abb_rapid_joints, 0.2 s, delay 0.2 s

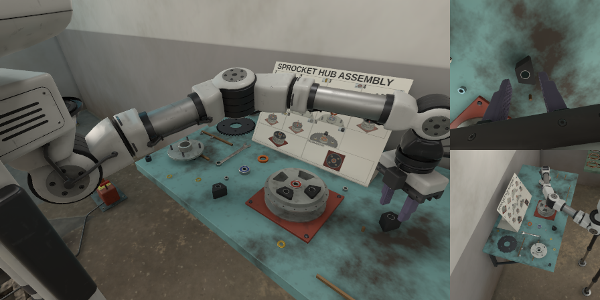R joints 28 99 100 62 78 86 -42, 576 -558 62, 1 0 -100, -74 -67 -1, 40. Torso joints 598. Base. Camera 75 -438 500, 71 44 -55, 47 -88 -9
MoveAbsJ [28.4,98.6,99.8,62.5,78.3,85.7,-41.6], vmax, fine, tool0;
g_MoveTo 40.5;
Set_torso [598.0];
Set_base [0.0,0.0,0.0];

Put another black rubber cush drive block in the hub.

MoveAbsJ [28.6,96.9,100.8,62.3,79.3,84.0,-41.1], vmax, fine, tool0;
